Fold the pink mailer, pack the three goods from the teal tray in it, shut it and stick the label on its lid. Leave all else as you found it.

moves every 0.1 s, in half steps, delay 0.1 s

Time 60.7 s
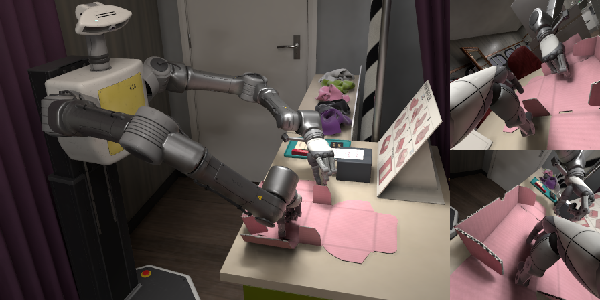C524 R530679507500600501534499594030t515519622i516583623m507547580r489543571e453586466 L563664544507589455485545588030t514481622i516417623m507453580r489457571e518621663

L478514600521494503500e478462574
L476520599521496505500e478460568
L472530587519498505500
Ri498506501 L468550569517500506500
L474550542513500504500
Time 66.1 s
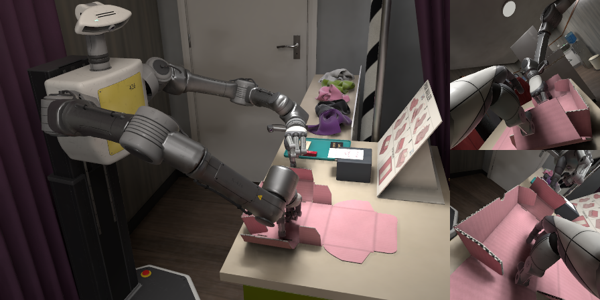C524 R530679507501600501534499594030t514519622i516583624m507547580r489543571e453586466 L542650549494574433507567574029t515481622i516417623m507453580r489457571e509629677

L522522555516496498500e494470531
L525518557514496498500
L522508555514496500500
L515482536520498499500
Ri499504501 L508458513524502498500
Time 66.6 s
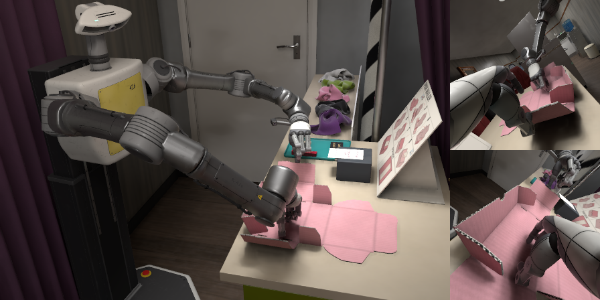C524 R531679507500600501534499594030t514519622i516583624m507547580r489543571e453586466 L548655564497582443504557582030t514482622i516417623m507453580r489457571e507622686

L502464500518502499500
Rt499497502 L500486498
L500498500502500500500
hold
R496522499 Lt500498500i500502500
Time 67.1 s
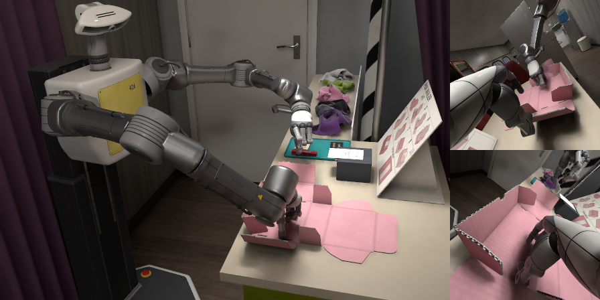C524 R531679507500600500534499594030t514519622i516583623m507547580r489543571e453586466 L549649567497588453505547588030t514482622i516417623m507453580r489457571e509613686

R495512497 Lt501495500i501505500
R495502497
R498492498 Li501505500
R496484499i499502501 Lt500497500i500505500
R484482504i500498500 Lt501497500
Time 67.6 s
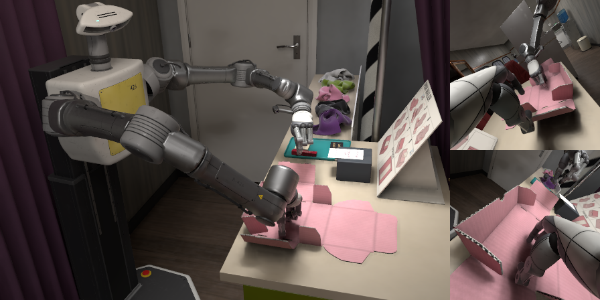C524 R531679507500600501534499594033t514518624i516586625m507547580r489543571e452585466 L550650567497588453505547588023t515477622i517423623m507453580r489457571e509613687

R475486512t500502499i500497499 Lt501496500
R472492514t501503498i501497499 Li500503499m500500499r500500499
R472498514 Lt500499500i500500501m500500499r500499500
R479506509 Lt500499500i500500501m500500501
R487514506 L501498496504502499500i500499500m500500501
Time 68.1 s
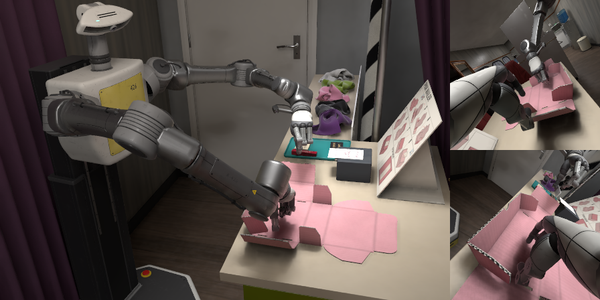C524 R526676510501600501534499594030t514519623i516583624m507547580r489543571e449581463 L550649567497588453505547588016t516473622i518427623m507453580r489457571e509613687

R492516501 L519488477520514497500
R496516501 L538482454538524494500
R499516496 L544488429543526492500e568460359
R497516496 L542504415541522490500
R498516498 L537516410535518491500
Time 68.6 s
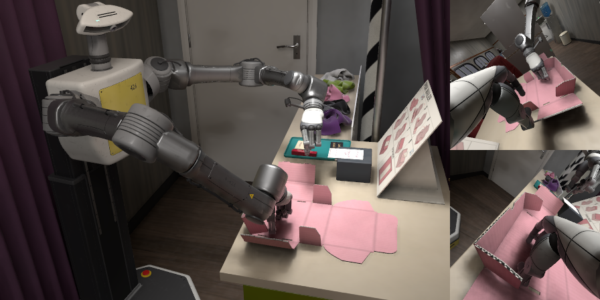C524 R524679511500600501534499594030t515519622i517583623m507547580r489543571e449583463 L556648559494596473519528594016t516472622i518426623m507453581r489456571e519608669

R498516498i499499500 L531524411531514491500
L527532419525512490500
Ri499499501 L523538434519510491500
Rt500500502 L513544462511506494500
L504546485r500501500
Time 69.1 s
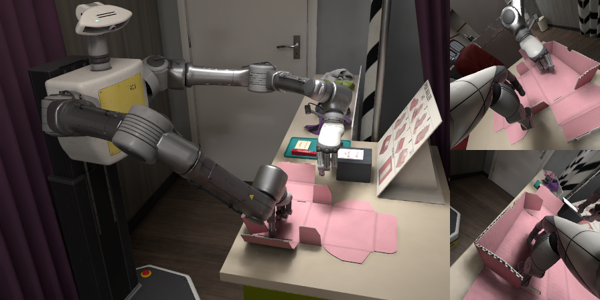C524 R524679511501600501534499594030t515519621i516583622m507547580r489543571e450583463 L565655540498600498533502594016t516472622i518426623m507453581r489456571e525605633

L500548500
R498516500 L500548502e497524490
Rt499499503i499499502 L500548500e496522488
L498546498e496524486
L500528500e497514490
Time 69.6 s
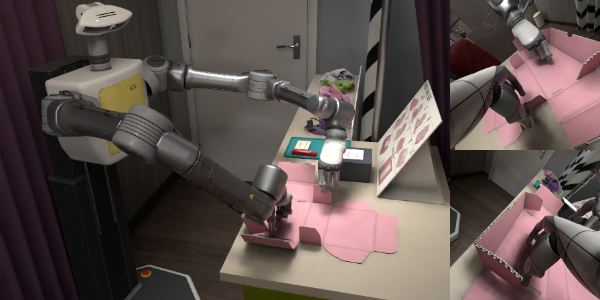C524 R524679511501600501534499594030t515519621i516583623m507547580r489543571e450583463 L565667538500600500534500594016t516472622i518426623m507453581r489457571e524610629

L500510500
hold
hold
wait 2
L498498502
hold
